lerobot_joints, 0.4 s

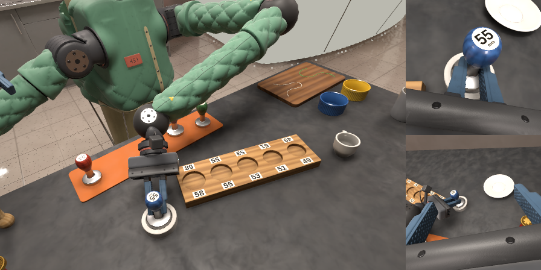R joints 2 69 50 133 -95 83 19, 525 -537 330, 87 21 -44, 23 -97 -1, 110. L joints 104 2 -105 103 39 -55 -91, 714 -370 48, 66 -52 -54, -62 -78 0, 17. Torso joints 490. Camera 1020 -499 528, -56 51 -65, 71 71 -5
{"right_j1.pos": 2.1, "right_j2.pos": 69.4, "right_j3.pos": 50.5, "right_j4.pos": 132.7, "right_j5.pos": -94.7, "right_j6.pos": 82.6, "right_j7.pos": 19.3, "right_grip.pos": 100, "left_j1.pos": 103.5, "left_j2.pos": 1.9, "left_j3.pos": -105.0, "left_j4.pos": 103.0, "left_j5.pos": 38.5, "left_j6.pos": -55.3, "left_j7.pos": -91.1, "left_grip.pos": 16, "t1.pos": 490.1}

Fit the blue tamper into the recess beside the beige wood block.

{"right_j1.pos": 2.2, "right_j2.pos": 69.5, "right_j3.pos": 50.5, "right_j4.pos": 132.8, "right_j5.pos": -94.7, "right_j6.pos": 82.6, "right_j7.pos": 19.3, "right_grip.pos": 100, "left_j1.pos": 106.2, "left_j2.pos": 5.1, "left_j3.pos": -103.9, "left_j4.pos": 106.3, "left_j5.pos": 41.1, "left_j6.pos": -57.8, "left_j7.pos": -90.8, "left_grip.pos": 0, "t1.pos": 490.2}
